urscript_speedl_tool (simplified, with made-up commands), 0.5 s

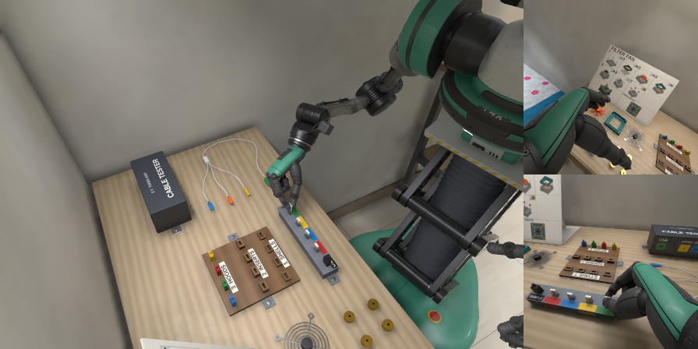R 53 684 549, 18 80 -56, -94 -3 -35, 0, tips 16 42 123, 17 54 125, 6 45 63, -10 43 56, -22 42 51. L 308 454 218, -77 60 24, 26 -4 96, 96, tips 15 12 123, 21 -106 124, 4 -106 125, -13 -107 122, -28 -104 102. Base. Camera 737, -2 73 69, 100 2 0

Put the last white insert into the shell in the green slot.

right: speedl(in_tool([-0.008, -0.001, 0.009, 0.00, 0.00, 0.00]), a=5)
right: rq_move(255)
right: set_thumb([0.000, 0.000, -0.002])
right: set_index([0.002, -0.004, -0.005])
right: set_middle([0.000, 0.000, 0.000])
right: set_ring([0.000, 0.000, 0.000])
right: set_little([0.000, 0.000, 0.000])
left: speedl(in_tool([0.000, 0.000, 0.000, 0.00, 0.00, 0.00]), a=5)
left: rq_move(0)
left: set_thumb([0.000, 0.000, 0.000])
left: set_index([0.000, 0.000, 0.000])
left: set_middle([0.000, 0.000, 0.000])
left: set_ring([0.000, 0.000, 0.000])
left: set_little([0.000, 0.000, 0.000])
set_base([0.000, 0.000, 0.000])
